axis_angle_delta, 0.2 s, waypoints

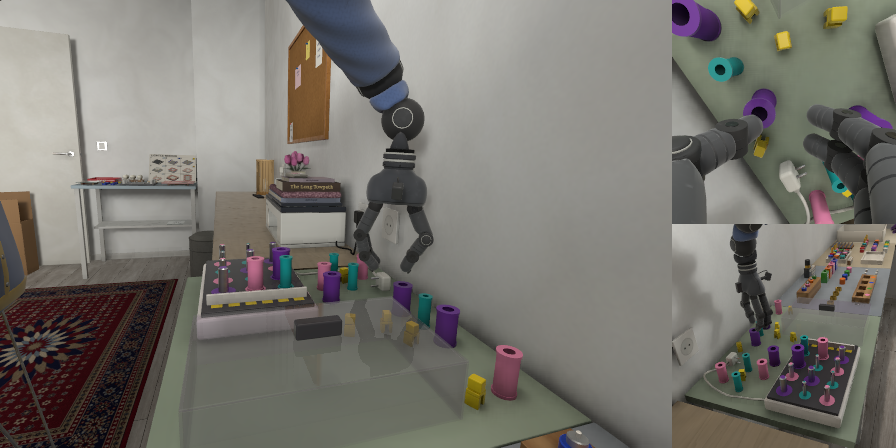R 876 -152 107, -2 1 -100, -86 51 2, 39, tips 0 -32 177, 15 31 178, -15 30 178. Base. Camera 556 -750 301, 32 93 -18, 95 -32 4

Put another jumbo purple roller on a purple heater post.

position: 2.7 -1.5 -1.2; rotation: -0.02 -1.00 0.01 1.0; gripper: 3.9; thumb: 0.0 0.1 0.0; index: 0.0 0.0 0.0; middle: 0.0 -0.1 0.0
base: 0.0 0.0 0.0
